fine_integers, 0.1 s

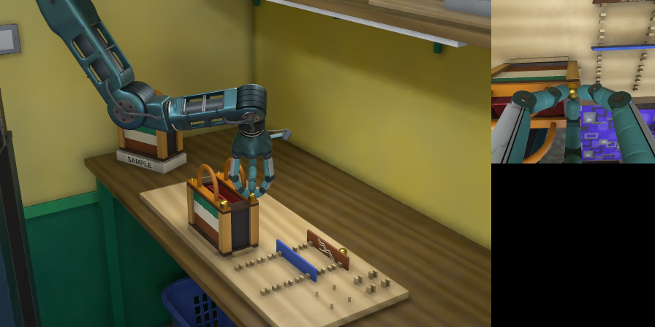R 499 -82 172, 0 0 -100, -15 -99 0, 13, tips 0 -15 153, 13 7 153, -12 7 152. Base. Camera 332 -1420 813, 10 91 -39, 99 -12 -1
49927,-8187,17219,31296,-2316,-34,1300,0,-1534,15290,1275,736,15257,-1242,717,15224,0,0,0

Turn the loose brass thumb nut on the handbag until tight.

49932,-8192,16610,30932,-5305,-40,1222,0,-1525,15291,1231,769,15255,-1204,753,15226,0,1,1
